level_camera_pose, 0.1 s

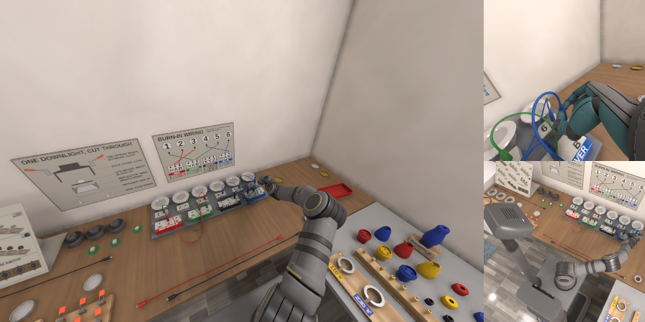R 107 644 723, -63 56 54, 65 0 76, 2, tips 16 29 90, 15 48 92, 6 38 53. Base. Camera 756, 0 57 82, 100 0 0
R527661431437556554565500576002t500500500i500500500m500500500 B500500500

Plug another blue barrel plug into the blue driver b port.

R526669431437555554565500576001t501516491i503485490
